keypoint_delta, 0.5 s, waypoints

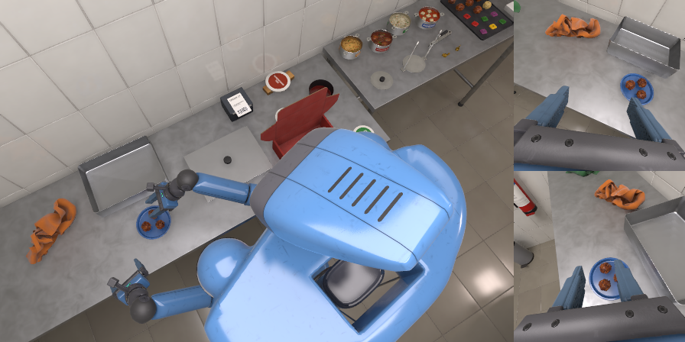R -425 1285 392, -72 65 -25, -33 0 95, 48. L -485 1275 152, -54 64 54, 70 -1 71, 94. Base. Camera 1496, -2 92 39, 100 2 0

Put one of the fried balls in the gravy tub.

R504499501499499500499499500 L504498501498500500499499500 B504507505
